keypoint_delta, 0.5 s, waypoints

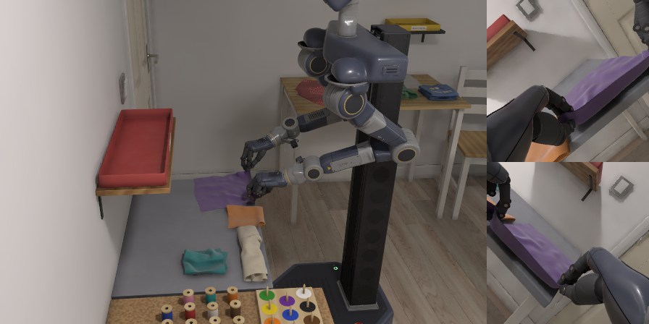R 19 902 1769, -43 88 -19, -80 -47 -38, 0, tips 15 41 125, 24 48 125, 7 50 126, -10 43 56, -22 42 51. L 44 912 1559, -46 89 4, 88 46 -8, 0, tips 17 -46 122, 24 -57 125, 6 -54 124, -10 -43 56, -22 -42 51. Base. Camera 942, 0 44 90, 100 0 0

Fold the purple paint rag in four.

R450461492534512509532517507t503524490i496489496m497489494r500500500l500500500 L458469497533512498531517497t500488495i497511496m500507497r500500500l500500500 B500500500
